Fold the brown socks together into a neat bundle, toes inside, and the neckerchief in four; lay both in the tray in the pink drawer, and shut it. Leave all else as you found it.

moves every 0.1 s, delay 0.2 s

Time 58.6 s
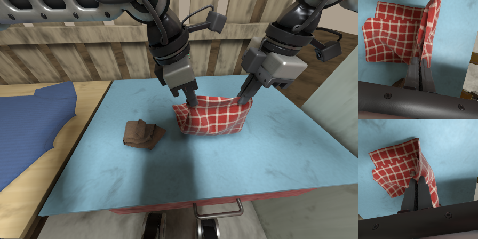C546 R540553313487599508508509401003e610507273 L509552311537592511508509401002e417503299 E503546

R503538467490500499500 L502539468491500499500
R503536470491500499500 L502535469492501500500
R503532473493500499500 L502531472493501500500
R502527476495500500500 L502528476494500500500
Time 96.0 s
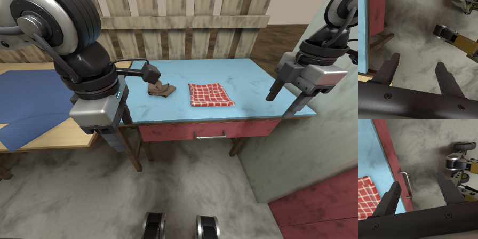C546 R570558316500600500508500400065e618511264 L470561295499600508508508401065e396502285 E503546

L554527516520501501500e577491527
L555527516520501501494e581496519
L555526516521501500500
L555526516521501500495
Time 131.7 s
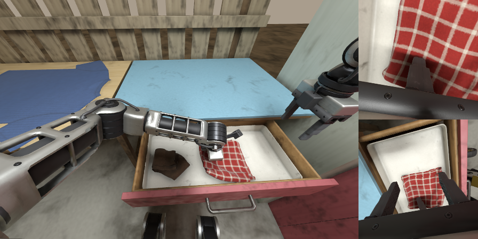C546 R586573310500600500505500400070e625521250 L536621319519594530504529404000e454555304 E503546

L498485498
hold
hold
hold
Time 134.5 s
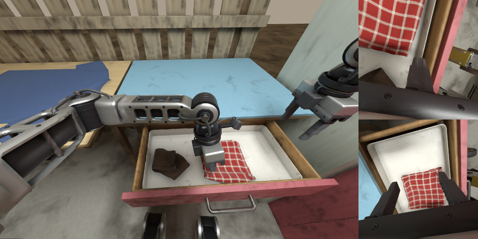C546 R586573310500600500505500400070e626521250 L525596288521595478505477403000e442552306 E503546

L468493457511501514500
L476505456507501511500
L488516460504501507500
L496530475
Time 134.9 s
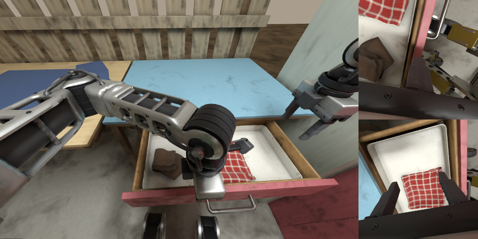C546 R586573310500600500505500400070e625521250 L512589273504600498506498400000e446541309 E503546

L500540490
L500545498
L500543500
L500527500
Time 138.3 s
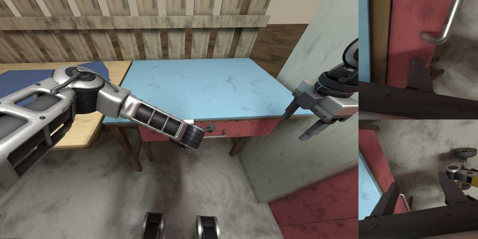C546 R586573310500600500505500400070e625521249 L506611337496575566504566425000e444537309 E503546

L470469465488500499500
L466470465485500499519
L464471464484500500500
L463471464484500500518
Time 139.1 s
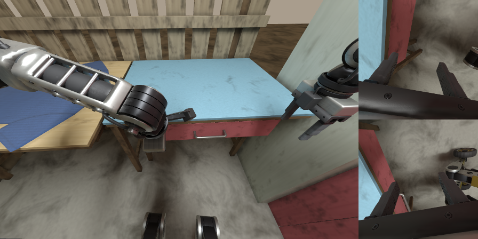C546 R586573310500600500505500400070e626521250 L482582308498593537505537407070e414518302 E503546

hold
hold
L500500499
hold
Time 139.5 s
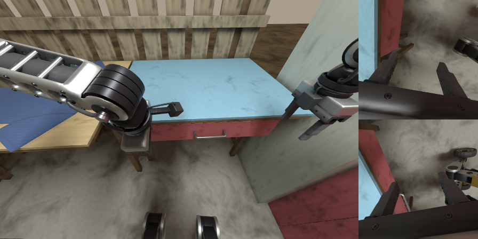C546 R586573310500600500505500400070e625521250 L477578302498596529505529404070e407516298 E503546

hold
hold
hold
hold
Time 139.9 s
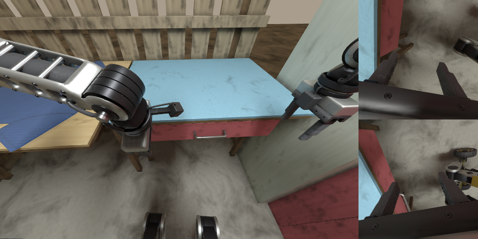C546 R586573310500600500505500400070e625521250 L477578302498596529505529404070e407516298 E503546

hold
hold
hold
hold
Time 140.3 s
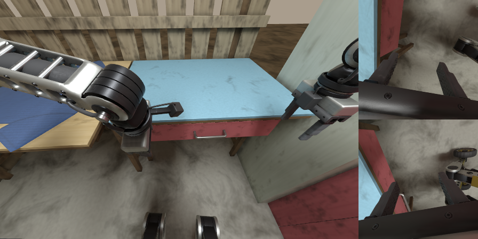C546 R586573310500600500505500400070e625521250 L477578302498596529505529404070e407516298 E503546

done
